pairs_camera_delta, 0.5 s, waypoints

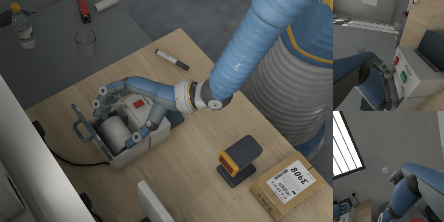R -29 -722 1257, -18 98 9, -95 -15 -26, 154, tips 26 -17 196, 37 167 199, 7 168 200, -22 168 194. L -135 40 1163, -66 69 31, 63 73 -28, 92, tips 26 -15 198, 38 -143 200, 7 -121 198, -22 -128 194. Camera 1157, 6 -50 -87

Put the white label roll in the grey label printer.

R: position x=+0 y=+0 z=+0 | L: position x=+2 y=-9 z=-18 rotation rx=+0.2 ry=+0.0 rz=+0.0 grip=+22 thumb thumb_x=+1 thumb_y=+9 thumb_z=+0 index index_x=+0 index_y=-2 index_z=+0 middle middle_x=+0 middle_y=-21 middle_z=+1 ring ring_x=+0 ring_y=-16 ring_z=+0
